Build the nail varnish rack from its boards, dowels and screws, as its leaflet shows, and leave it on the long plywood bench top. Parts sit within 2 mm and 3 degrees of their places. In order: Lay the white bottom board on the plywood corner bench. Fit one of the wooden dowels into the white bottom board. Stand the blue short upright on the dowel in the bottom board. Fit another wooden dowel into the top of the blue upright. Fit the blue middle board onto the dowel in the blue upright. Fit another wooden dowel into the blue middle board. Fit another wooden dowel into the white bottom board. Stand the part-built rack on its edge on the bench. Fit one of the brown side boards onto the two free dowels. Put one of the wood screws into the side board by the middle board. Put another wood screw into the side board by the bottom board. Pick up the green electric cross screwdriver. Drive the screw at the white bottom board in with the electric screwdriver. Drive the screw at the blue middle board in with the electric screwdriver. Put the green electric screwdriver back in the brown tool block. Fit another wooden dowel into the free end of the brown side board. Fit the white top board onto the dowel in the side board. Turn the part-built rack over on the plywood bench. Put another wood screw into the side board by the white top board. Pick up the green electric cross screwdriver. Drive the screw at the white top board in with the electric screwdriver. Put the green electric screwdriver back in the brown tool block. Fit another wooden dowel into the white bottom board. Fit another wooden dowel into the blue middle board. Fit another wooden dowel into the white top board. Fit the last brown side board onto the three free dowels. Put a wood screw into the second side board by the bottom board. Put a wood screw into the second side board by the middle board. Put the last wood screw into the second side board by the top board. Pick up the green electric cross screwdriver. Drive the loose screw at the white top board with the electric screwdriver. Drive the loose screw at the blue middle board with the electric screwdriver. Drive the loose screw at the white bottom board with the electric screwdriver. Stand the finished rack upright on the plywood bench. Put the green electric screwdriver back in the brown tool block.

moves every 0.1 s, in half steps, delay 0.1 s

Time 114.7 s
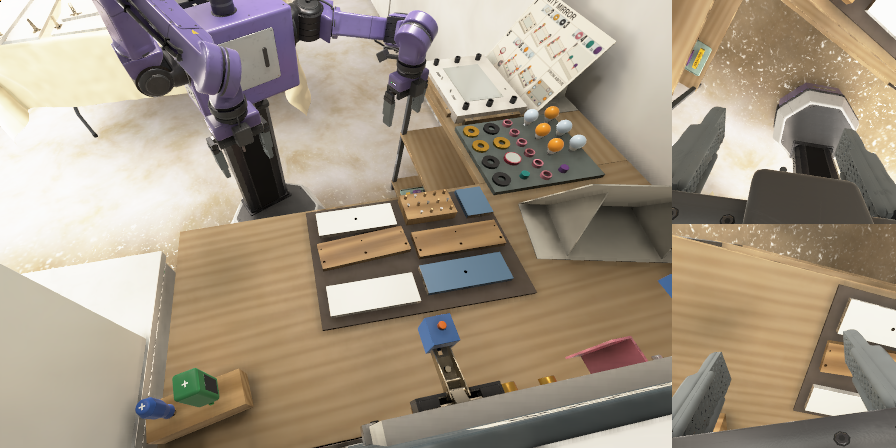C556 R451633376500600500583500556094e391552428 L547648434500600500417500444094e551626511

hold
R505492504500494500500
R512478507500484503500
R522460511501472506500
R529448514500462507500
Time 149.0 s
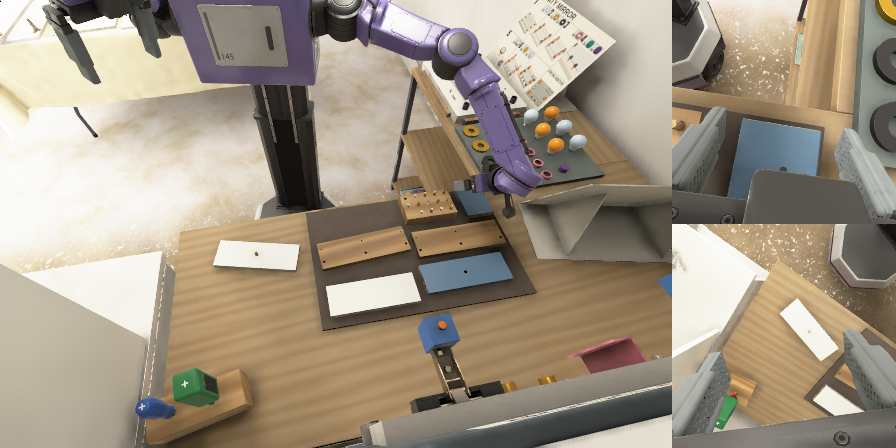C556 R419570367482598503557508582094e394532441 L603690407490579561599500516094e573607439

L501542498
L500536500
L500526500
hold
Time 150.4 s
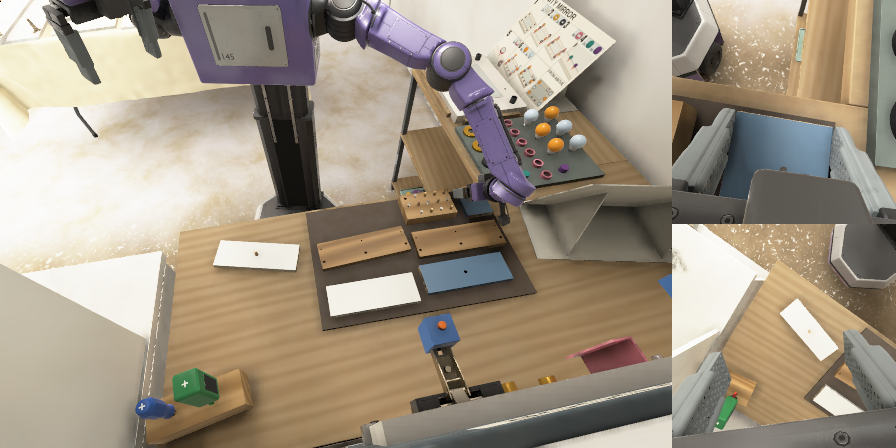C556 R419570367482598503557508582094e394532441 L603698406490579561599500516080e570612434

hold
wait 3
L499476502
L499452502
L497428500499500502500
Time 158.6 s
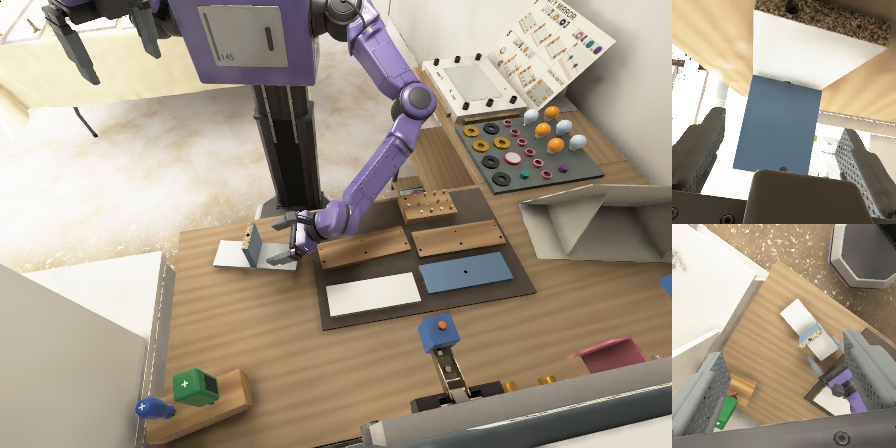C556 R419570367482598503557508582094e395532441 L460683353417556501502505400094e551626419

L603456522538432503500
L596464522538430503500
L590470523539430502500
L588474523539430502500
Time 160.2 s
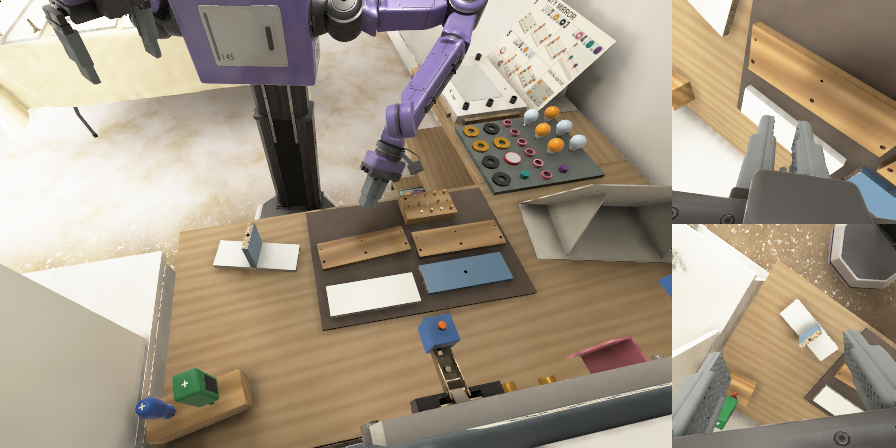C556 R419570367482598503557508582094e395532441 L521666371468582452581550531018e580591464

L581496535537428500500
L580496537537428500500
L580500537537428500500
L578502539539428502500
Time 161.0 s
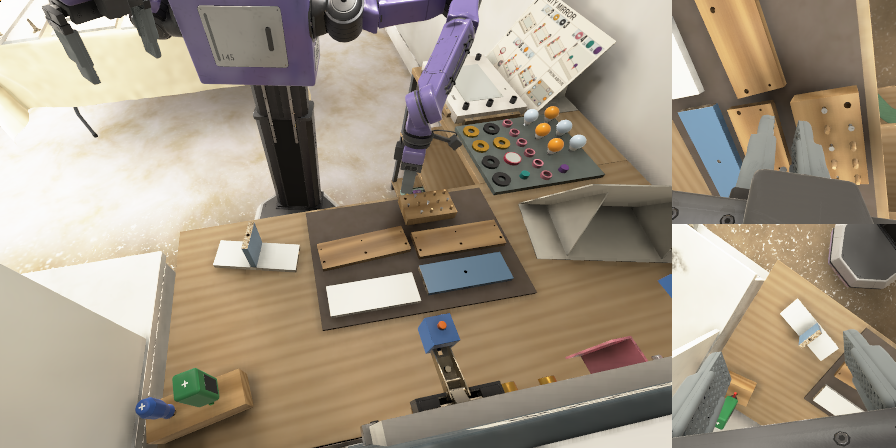C556 R419570367482598503557508582094e395532441 L548666383497598479523521595018e579587470

L559556534532444501500
L545572526523458500500
L526574515514476501500
L514566508
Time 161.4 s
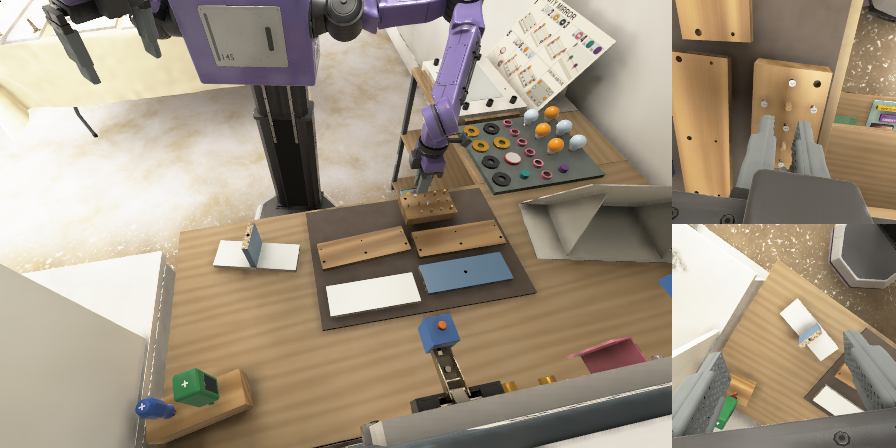C556 R419570367482598503557508582094e395532441 L559674389500600497488503599018e579588466

L503542502
hold
hold
hold
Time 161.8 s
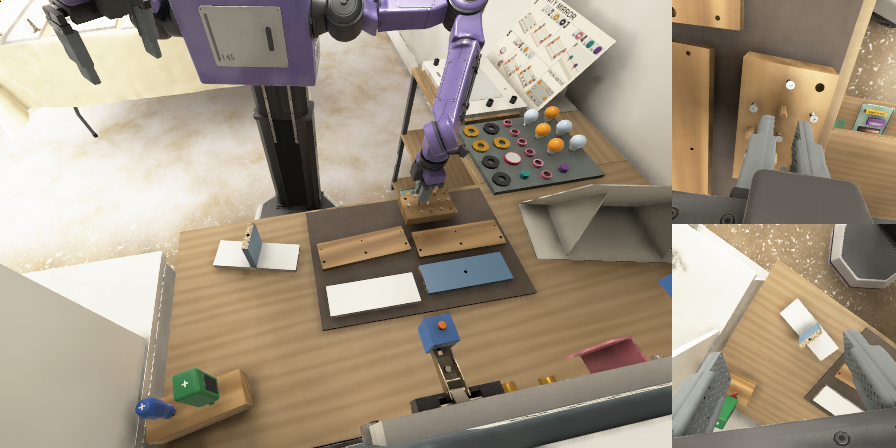C556 R420570367482598503557508582094e395532441 L560683390500600501484499599018e580591463

hold
L500500500
L500510500
L500528500
L500544500
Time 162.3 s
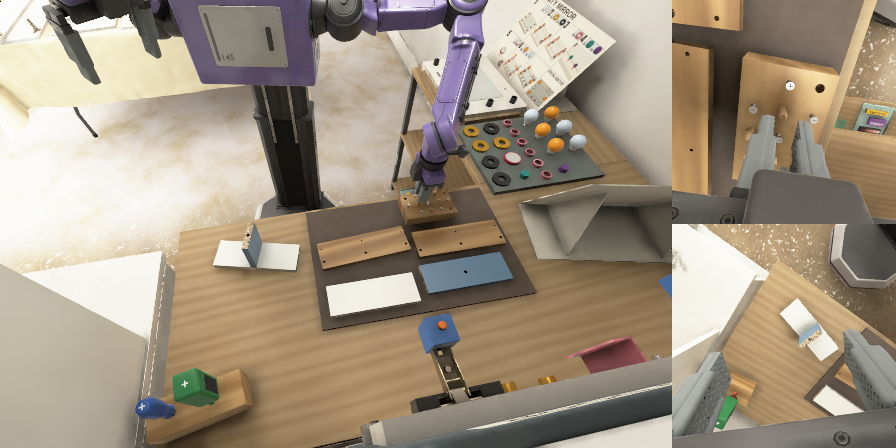C556 R419570367482598503557508582094e395532441 L560683390500600500484500599018e580591463

L500550500
L498540499
L500522500498500499500
hold
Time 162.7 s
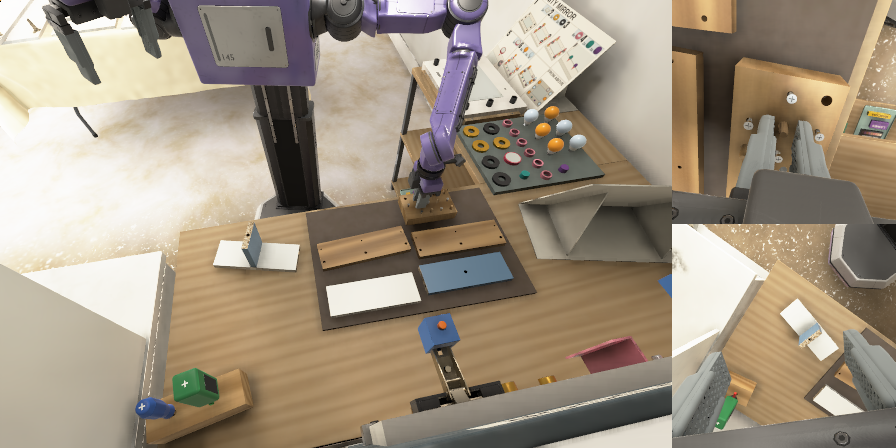C556 R420570367482598503557508582094e395532441 L560691390500600500484499599018e579594461

hold
hold
hold
L500500500500500500482
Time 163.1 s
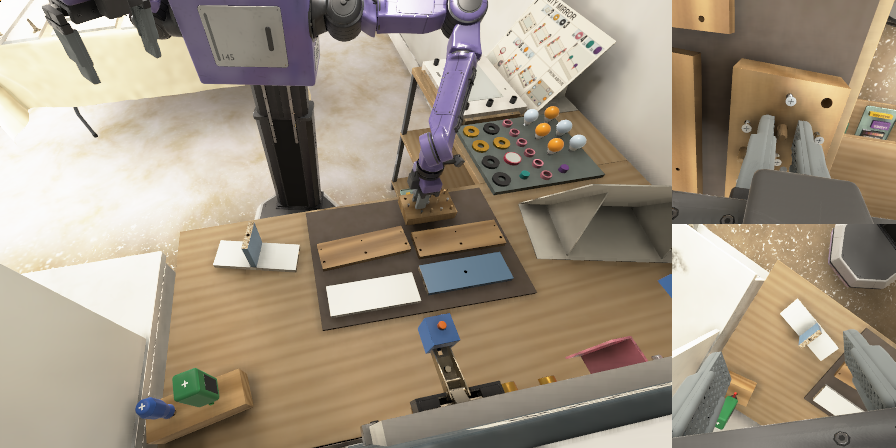C556 R419570367482598503557508582094e395532441 L560691390500600500484500599018e579594461

hold
hold
hold
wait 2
L498478499
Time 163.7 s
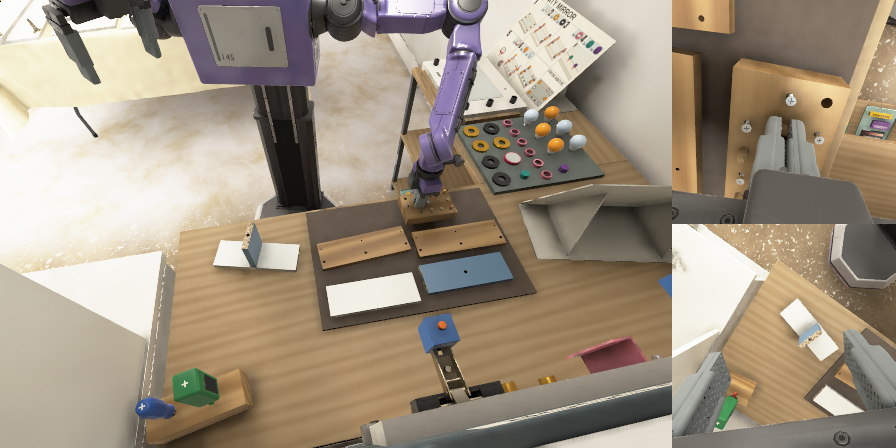C556 R419570367482598503557508582094e395532441 L560691390500600500484500599007e579594461

L498454499
L497428498
L491416498
L467406490
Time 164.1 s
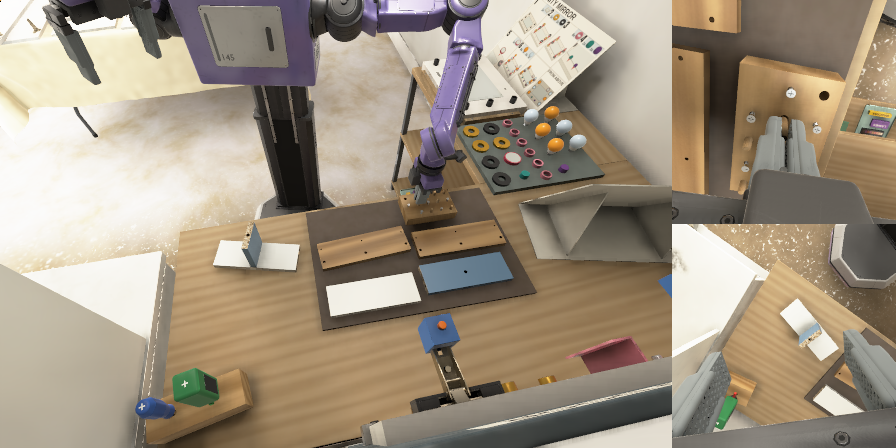C556 R420570367482598503557508582094e395532441 L560685390500600500484500599007e580592463

L440402483
L409406472
L386418465
L372432461
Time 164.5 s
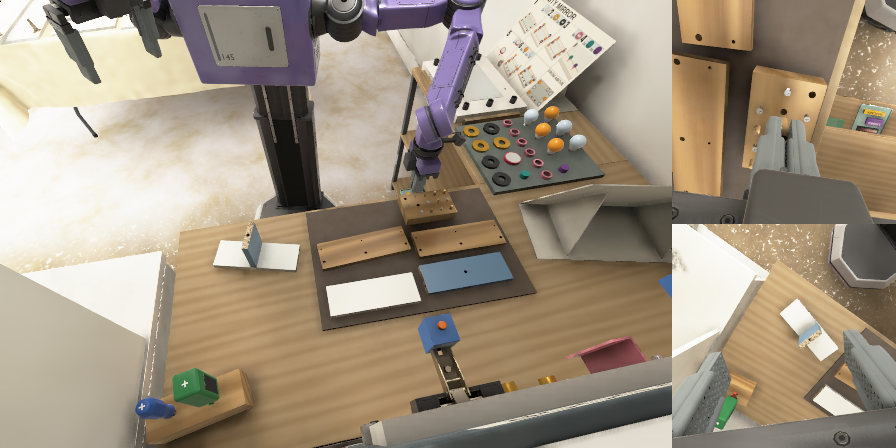C556 R420570367482598503557508582094e395532441 L552669388500600500484501599007e580591464

L363442460
L360450457
L358456456e462560387
L355462457
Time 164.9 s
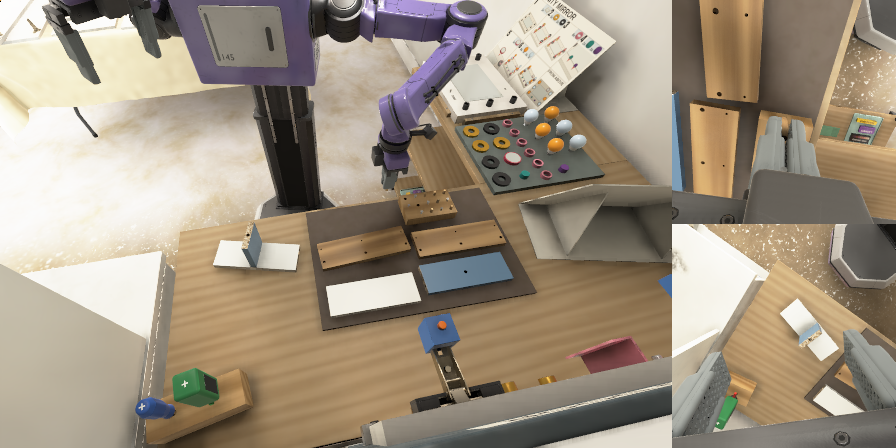C556 R419570367482598503557508582094e395532441 L530659381501600500484500599007e578598449

L355466457
L355470457
L354472455
L352476457
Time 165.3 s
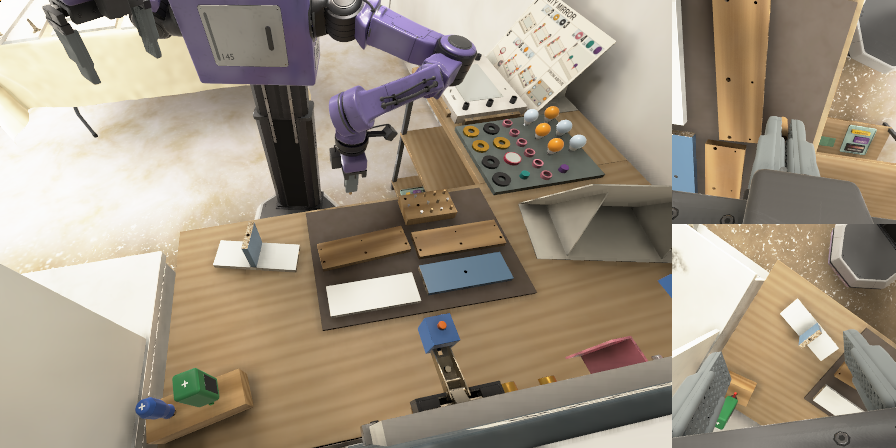C556 R419570367482598503557508582094e394532441 L506652373501600500484500599007e568607429

L352478457
L352482457
L354488455
L352496454
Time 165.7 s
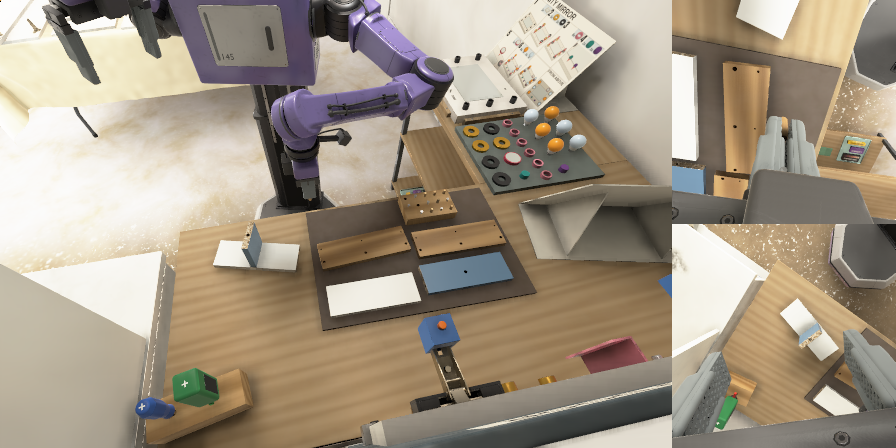C556 R419570367482598503557508582094e395532441 L481649365501600501484500599007e550609410

L354506455
L360526457
L373546463
L409566472
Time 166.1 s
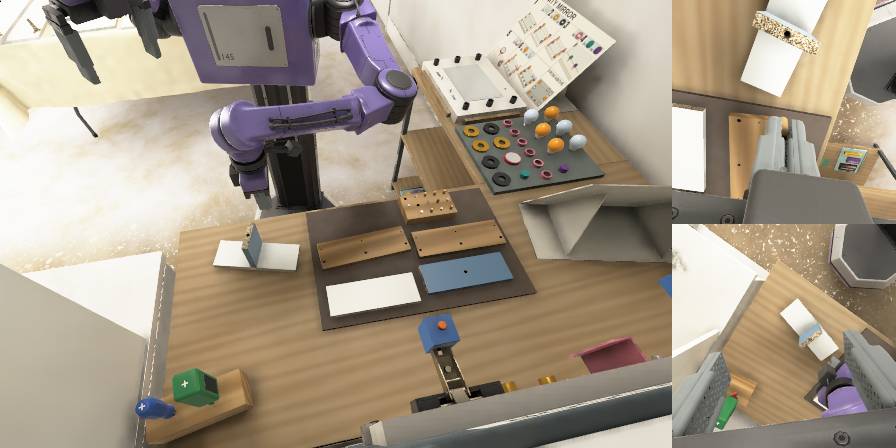C556 R419570367482598503557508582094e395532441 L457649358501600501484499599007e528608399

L443576482
L477576490
L495566496
L501544498
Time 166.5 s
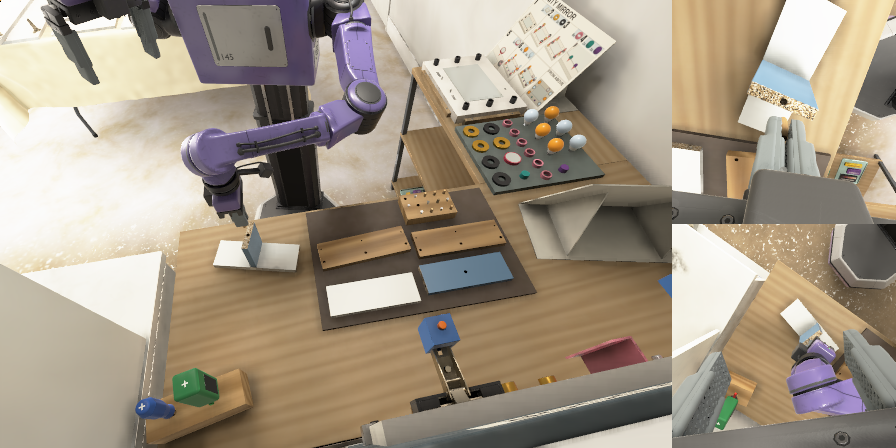C556 R419570367482598503557508582094e395532441 L444660354501600500484500599007e515613397

hold
hold
hold
hold
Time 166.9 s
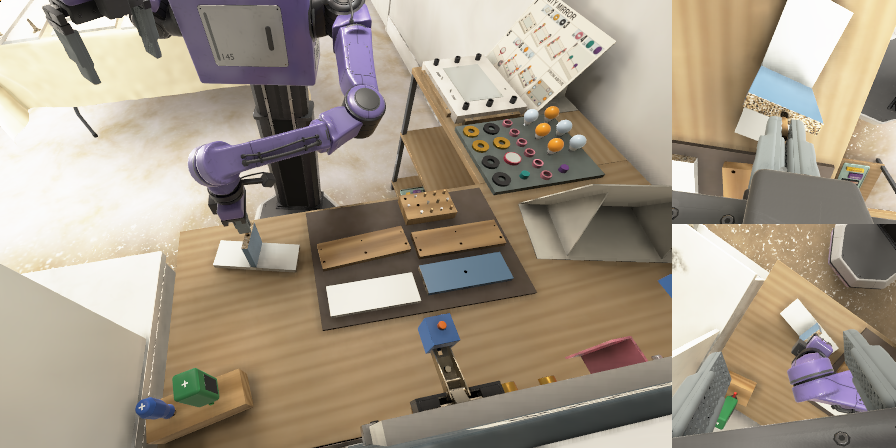C556 R419570367482598503557508582094e394532441 L444666354500600500484500599007e515616398

hold
L502508501
L502516501
L500520500e500520507
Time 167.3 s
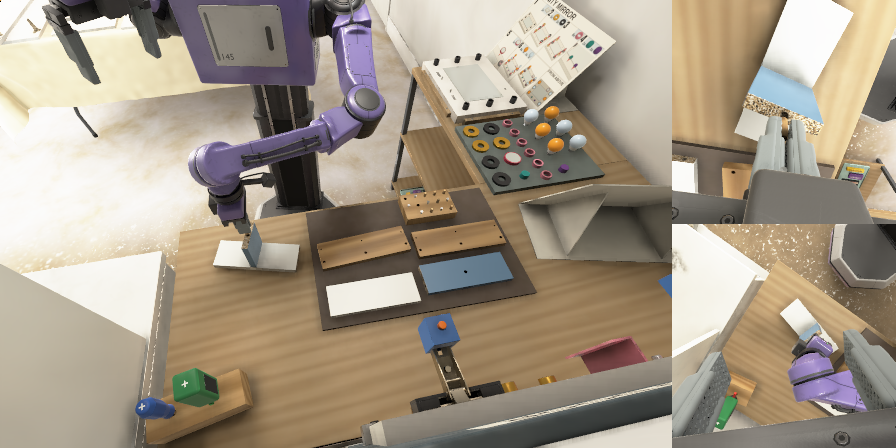C556 R419570367482598503557508582094e394532441 L444666354500600500484500599007e515616398

L500520500e498518506
hold
hold
hold
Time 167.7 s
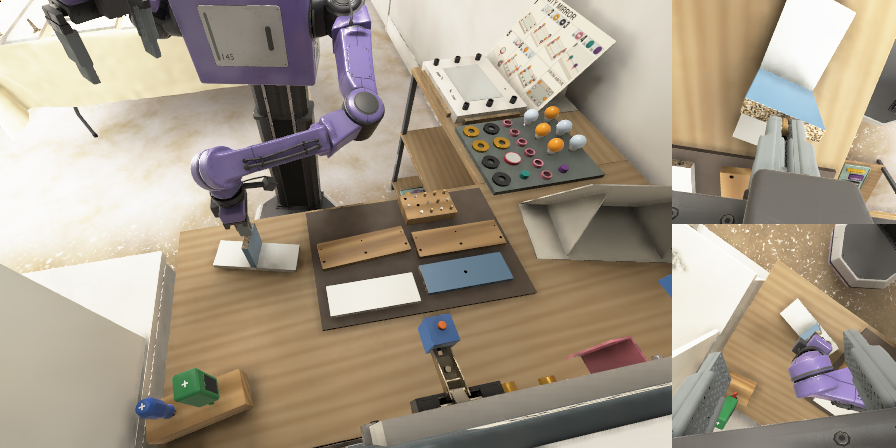C556 R419570367482598503557508582094e395532441 L444669354500600500484500599007e515619399

hold
L500514500
L500520500
L500520500
hold
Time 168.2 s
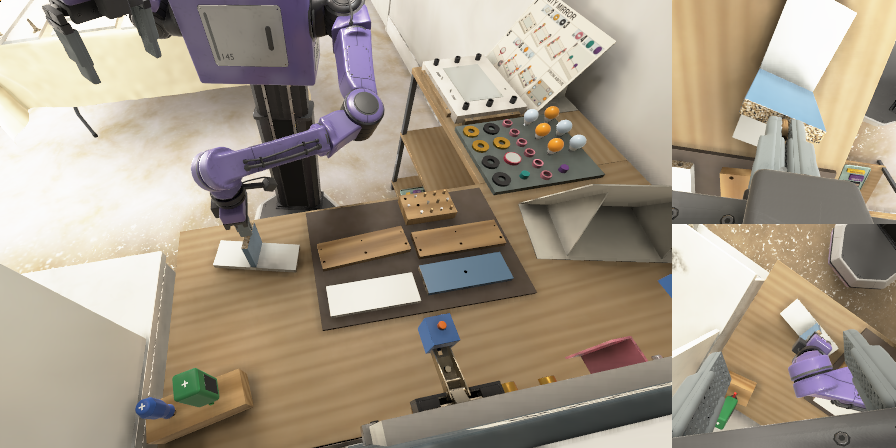C556 R419570367482598503557508582094e394532441 L444670354500600500484500599007e514619399

L500508500502500501500
L500502500502500501512
L502500501
hold
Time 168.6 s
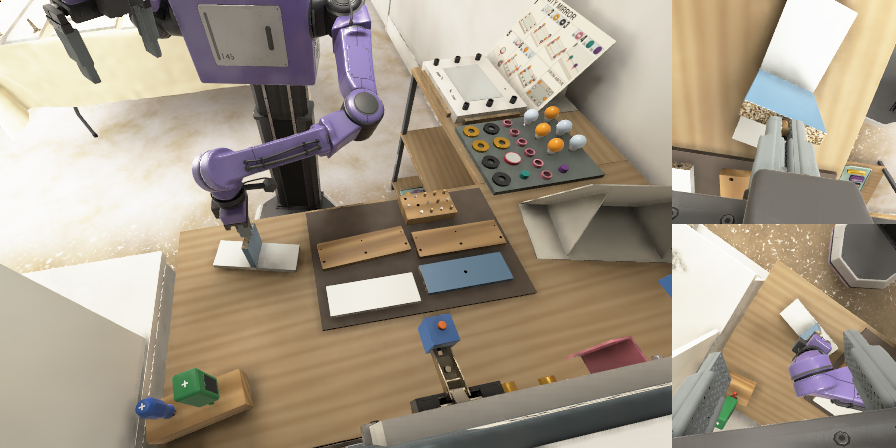C556 R419570367482598503557508582094e394532441 L444670354500600500484500599015e515620399

hold
L499494502
L500484500
L498476496
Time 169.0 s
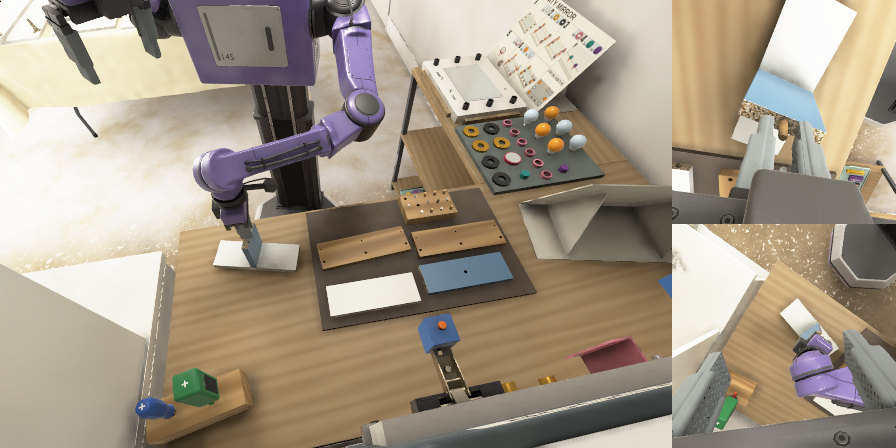C556 R419570367482598503557508582094e395532441 L444670354500600500484500599019e515620399

L502478484
L504488475
L502506477
L501520486
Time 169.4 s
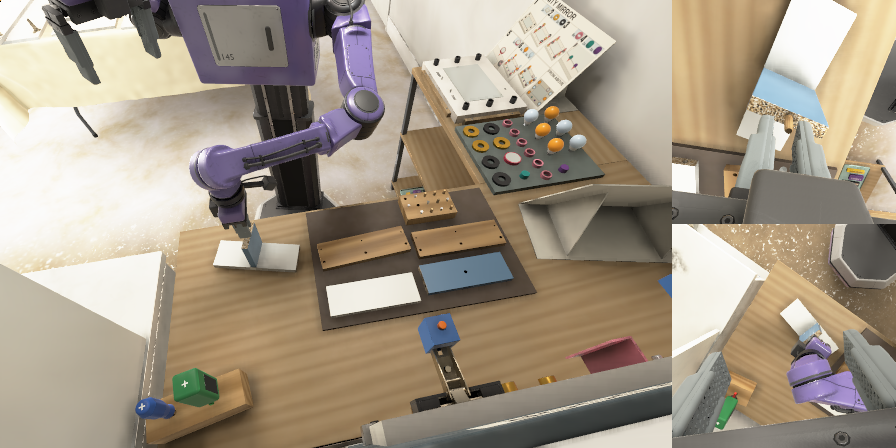C556 R419570367482598503557508582094e395532441 L444667352500600500484500599019e514617398

L501530496
L500534500
L500544500
L501548498
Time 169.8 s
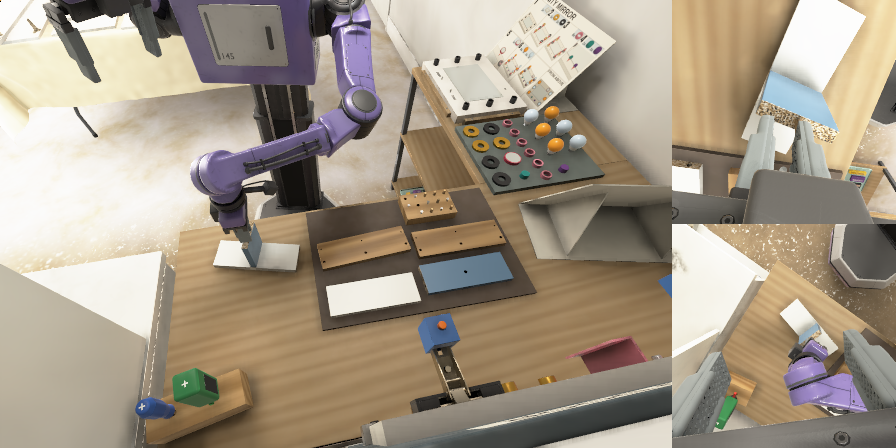C556 R420570368482598502557508582094e395532441 L445668350499600500484500599018e513618398

L501544498
hold
hold
hold
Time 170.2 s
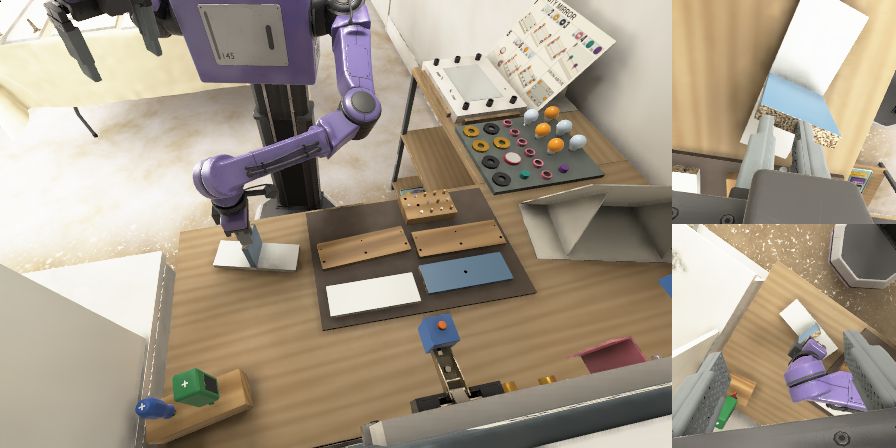C556 R420570368482598502557509582094e394532441 L444671350499600500484500599018e513619399

hold
L501534498
L501538498
L501542498
L501542498
L501542498
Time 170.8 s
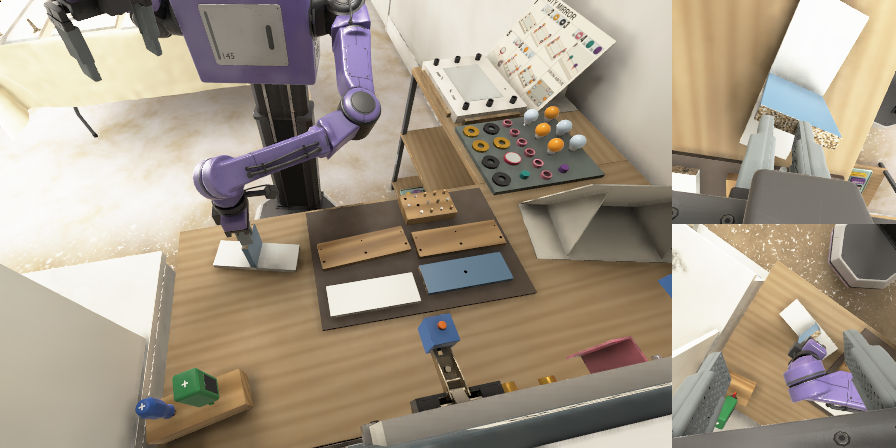C556 R420570368482598502557509582094e394532441 L444671350499600500484500599018e513619399

hold
hold
L501520498
L501498498
L501476498
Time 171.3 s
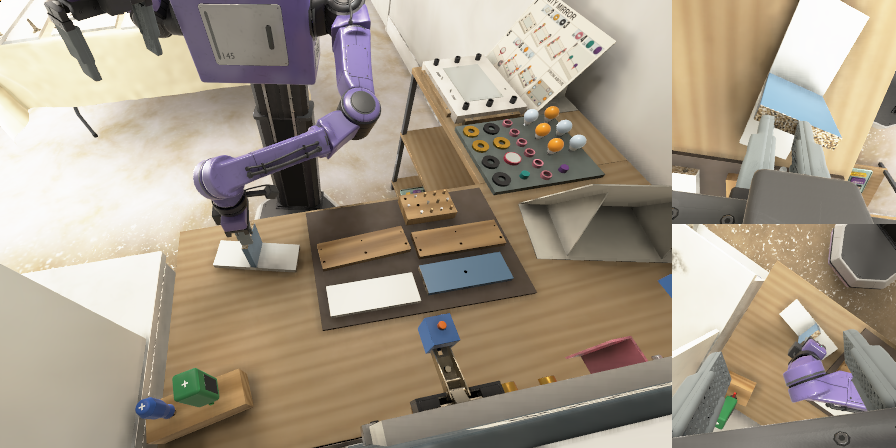C556 R420570368482598502557509582094e394532441 L445671350499600500484500599018e513619399

L506450499
L521424498
L544412498
L580426490
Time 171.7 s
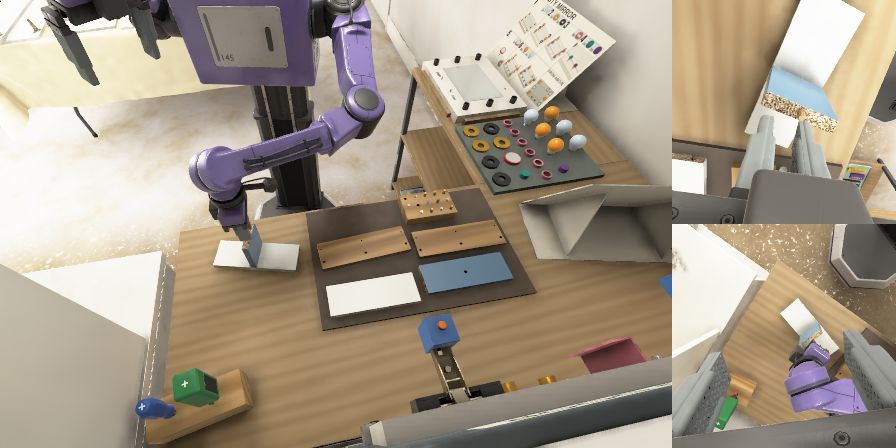C556 R419570367482598503557508582094e395532441 L446663350500600500484500599019e514616398

L610446483500500500540
L635472476500500500540
L648488473500500500540
L652500477501500498535
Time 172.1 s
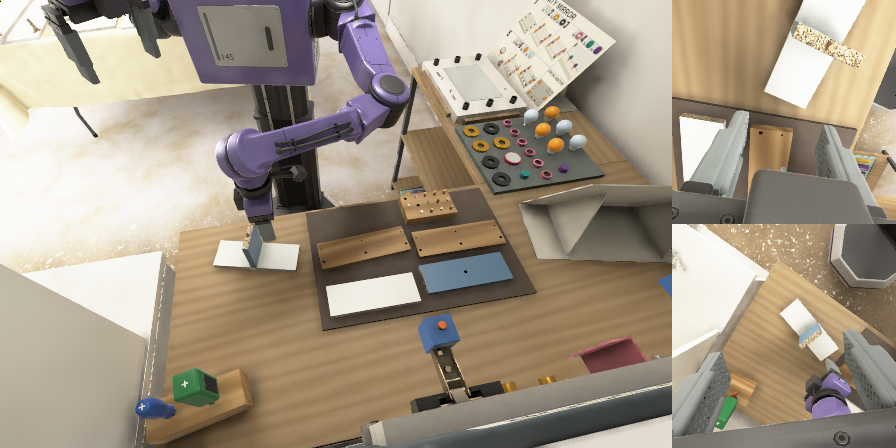C556 R419570367482598503557508582094e394532441 L465654347499600499484500599059e528610399

L652508477
L652516477e579500541
L651522475e570504543
L651526475e565506546
